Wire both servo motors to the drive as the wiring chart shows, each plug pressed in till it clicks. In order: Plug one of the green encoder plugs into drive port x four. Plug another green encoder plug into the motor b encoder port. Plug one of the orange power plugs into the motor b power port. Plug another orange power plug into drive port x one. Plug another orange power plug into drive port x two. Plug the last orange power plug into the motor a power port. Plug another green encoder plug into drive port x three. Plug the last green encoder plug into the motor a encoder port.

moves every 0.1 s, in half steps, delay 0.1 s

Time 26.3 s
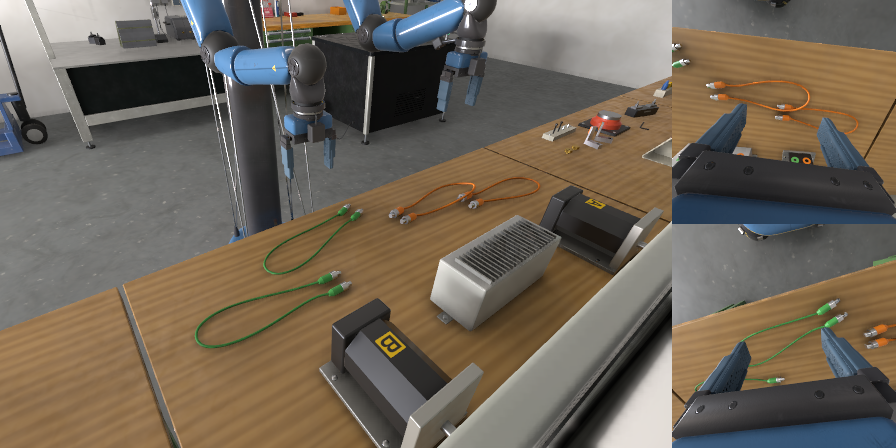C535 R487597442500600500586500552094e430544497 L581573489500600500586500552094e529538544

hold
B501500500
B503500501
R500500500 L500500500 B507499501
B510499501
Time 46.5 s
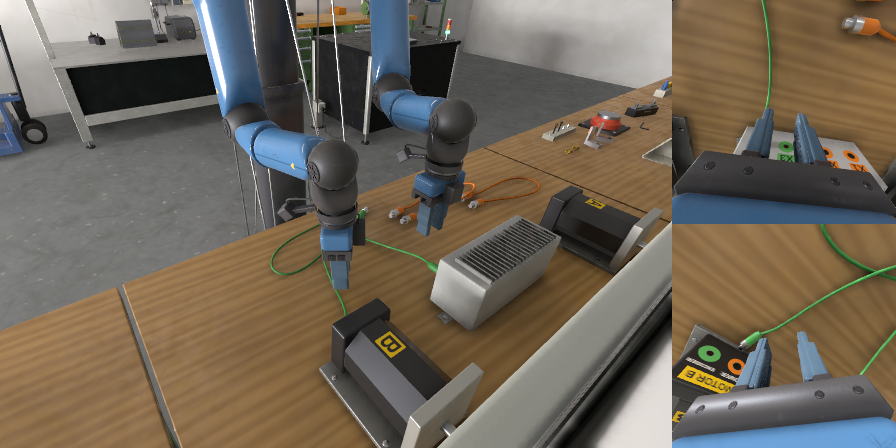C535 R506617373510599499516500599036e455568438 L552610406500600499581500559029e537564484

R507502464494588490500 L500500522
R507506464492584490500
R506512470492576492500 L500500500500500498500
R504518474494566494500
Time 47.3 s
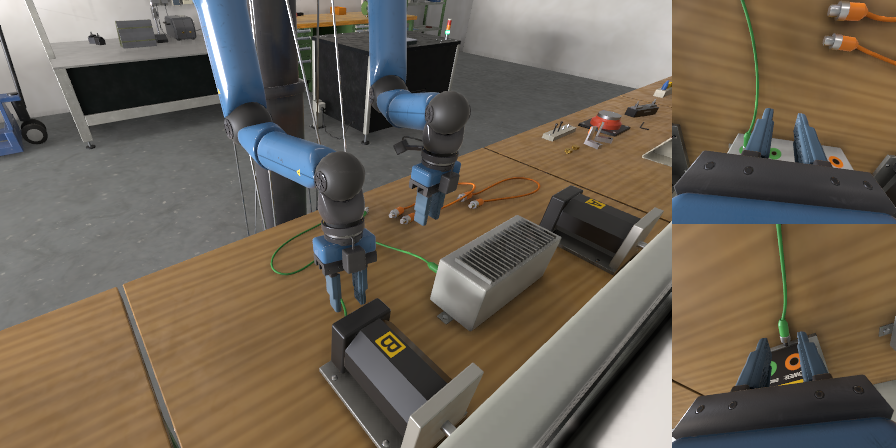C535 R508621360508597478593500537036e456568437 L552610412501600500581500559029e536566490

R500500500500500500500
hold
R500502502
R502516498
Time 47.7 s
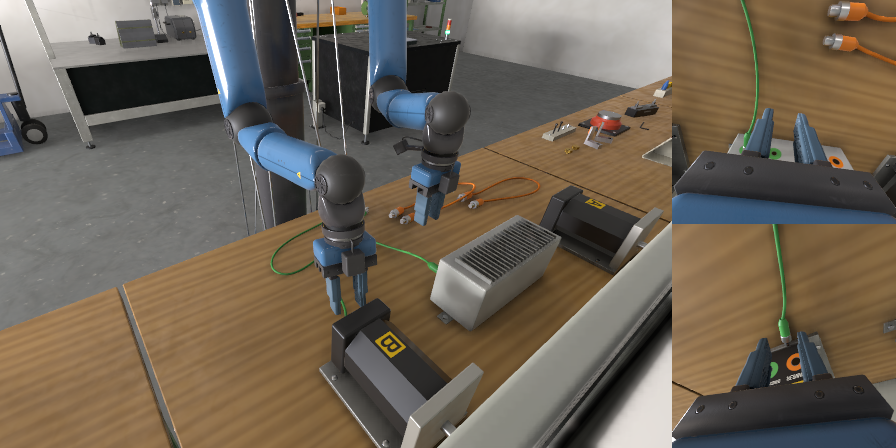C535 R508621360509597478593500536036e456568437 L552610412501600500581500559029e536566490

R504530496500502500500
R504538492
R504542492
R502536492
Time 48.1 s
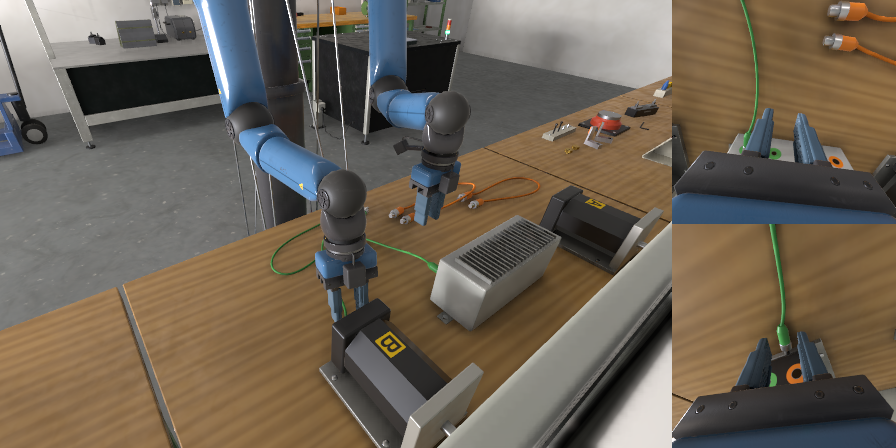C535 R509627359508597478594500535036e457568436 L552610412501600500581500559029e536566490

R502526494
R500514498
hold
hold
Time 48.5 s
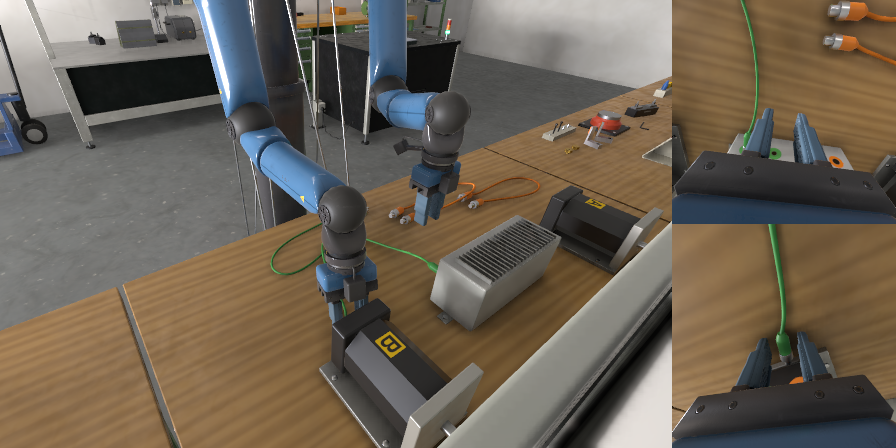C535 R509634357508597478594500535036e458567435 L552610412501600500581500559029e536566490

R500498500500500500464
hold
hold
hold
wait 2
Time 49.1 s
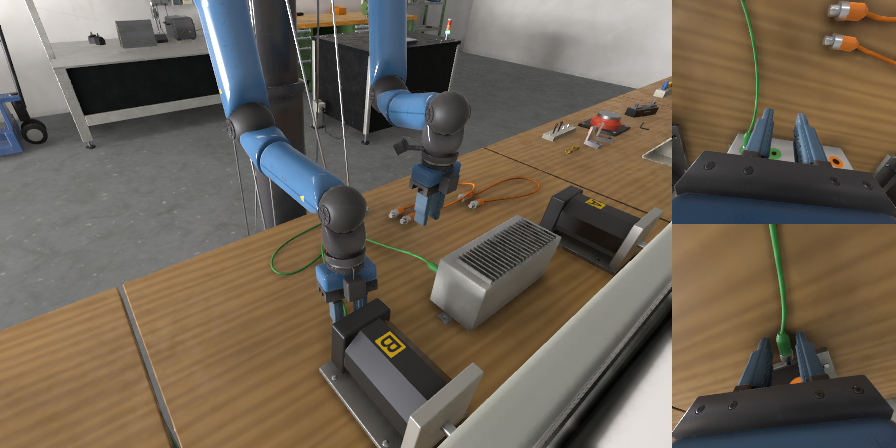C535 R509633357508597478594500535025e458567435 L552610412501600500581500559029e536566490

hold
hold
hold
hold
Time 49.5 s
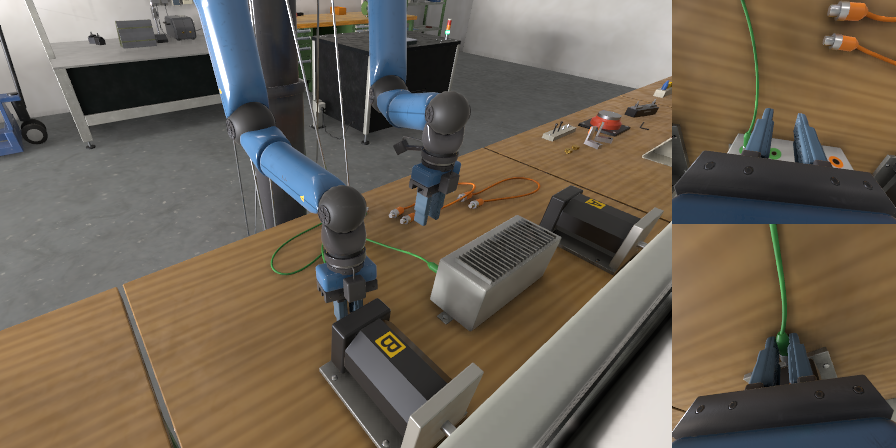C535 R509633357508597478594500535016e458567435 L552610412501600500581500559029e536566490

hold
hold
hold
R498476500
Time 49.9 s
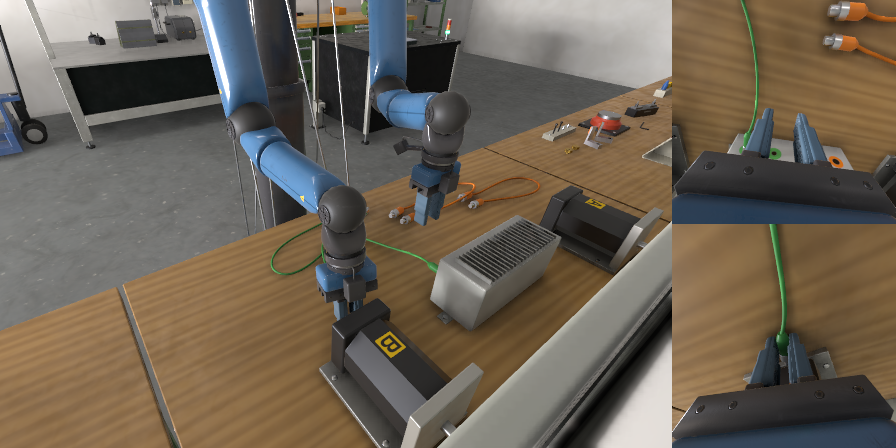C535 R509633357508597478594500535016e458567435 L552610412501600500581500559029e536566490

R494450498500498500500
R484428496502482502500
R470422496502466502500
R456456493502464502500
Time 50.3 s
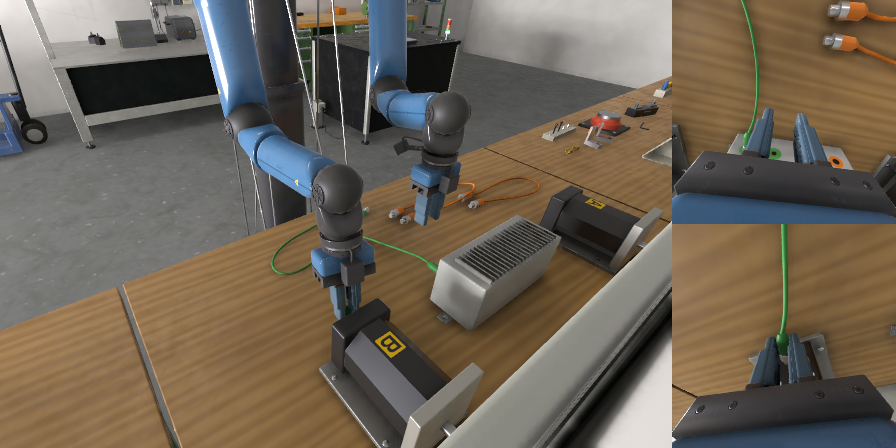C535 R507621357510597479590500544016e457567435 L552610412501600500581500559029e536566490

R450502487502470502500
R466526481502482502500
R488528480 L500500500
R500516488
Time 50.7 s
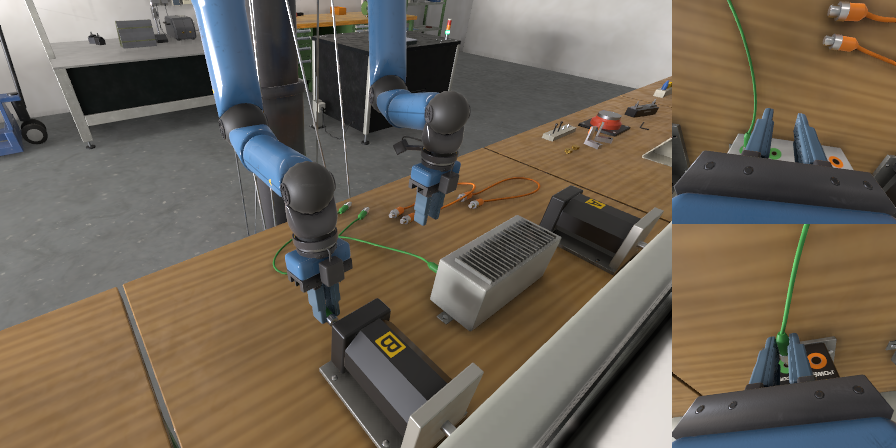C535 R499622354513598483581500559016e454568435 L552610412501600500581500559029e536566490

hold
hold
hold
hold
